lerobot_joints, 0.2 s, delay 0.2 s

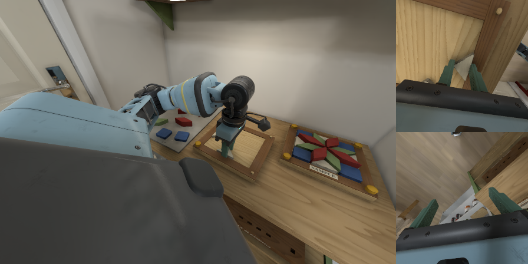R joints 158 35 -86 108 -56 102 -102, 412 -132 1062, 0 0 -100, 0 100 0, 110. L joints 92 73 -45 129 -89 106 -7, 399 347 858, 1 0 -100, -86 -51 -1, 32. Torso joints 291. Base. Head 68 39. Camera 181 79 1203, 29 72 -63, 93 -37 0
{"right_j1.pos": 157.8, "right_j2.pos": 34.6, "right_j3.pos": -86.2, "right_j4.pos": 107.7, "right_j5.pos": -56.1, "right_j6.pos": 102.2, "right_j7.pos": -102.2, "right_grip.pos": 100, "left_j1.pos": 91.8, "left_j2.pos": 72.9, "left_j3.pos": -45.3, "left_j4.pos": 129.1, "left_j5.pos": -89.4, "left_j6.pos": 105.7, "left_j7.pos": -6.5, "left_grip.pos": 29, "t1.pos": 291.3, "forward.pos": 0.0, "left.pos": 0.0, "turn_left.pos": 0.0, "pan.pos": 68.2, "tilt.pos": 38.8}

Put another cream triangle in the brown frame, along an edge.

{"right_j1.pos": 157.8, "right_j2.pos": 34.6, "right_j3.pos": -86.2, "right_j4.pos": 107.7, "right_j5.pos": -56.1, "right_j6.pos": 102.2, "right_j7.pos": -102.2, "right_grip.pos": 100, "left_j1.pos": 91.8, "left_j2.pos": 72.9, "left_j3.pos": -45.3, "left_j4.pos": 129.2, "left_j5.pos": -89.4, "left_j6.pos": 105.7, "left_j7.pos": -6.5, "left_grip.pos": 43, "t1.pos": 291.2, "forward.pos": 0.1, "left.pos": 0.1, "turn_left.pos": 0.0, "pan.pos": 68.1, "tilt.pos": 38.8}
